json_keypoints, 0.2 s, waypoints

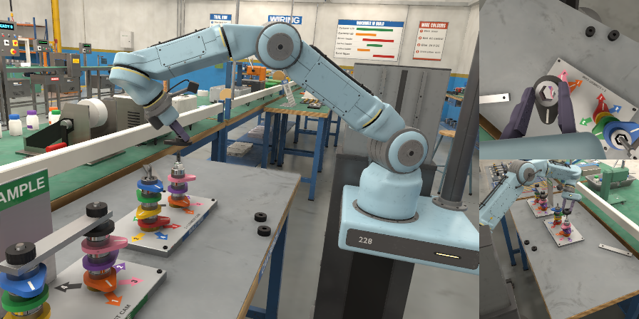R 230 -514 207, -45 47 -76, 72 70 0, 34. Camera 1038 -144 404, -93 -26 -27, -28 96 6
{"arm": {"points": [283.3, -570.0, 299.0, 210.3, -533.0, 207.1, 249.4, -495.2, 207.3]}}

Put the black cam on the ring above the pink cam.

{"arm": {"points": [290.8, -579.3, 293.8, 223.2, -535.0, 202.3, 256.9, -506.2, 202.1]}}
